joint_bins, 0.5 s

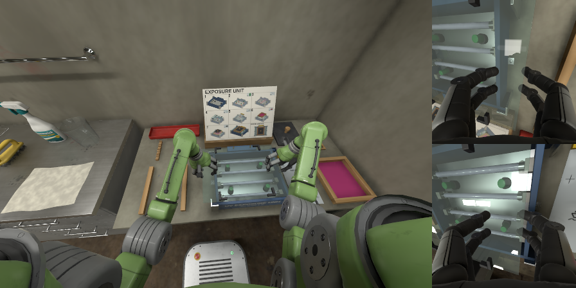R joints 29 -18 85 39 81 -153 132, 450 -324 132, -1 30 -95, -1 -95 -30, 49, tips 18 -31 146, 18 34 147, -18 34 147, -18 -34 146. L joints -18 -25 84 51 65 -131 -20, 453 1 132, -1 -30 -95, 0 95 -30, 39, tips 19 38 147, 18 -17 143, -18 -19 143, -18 36 147. Torso joints 745. Base. Camera 110 -8 766, 63 -5 -78, -8 -100 0

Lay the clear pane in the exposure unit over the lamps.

142 146 120 110 116 138 102 65 128 128 128 128 126 127 128 125 126 128 130 128 111 142 117 121 117 142 134 48 128 128 128 128 132 126 128 132 125 128 128 128 131 128 128 128
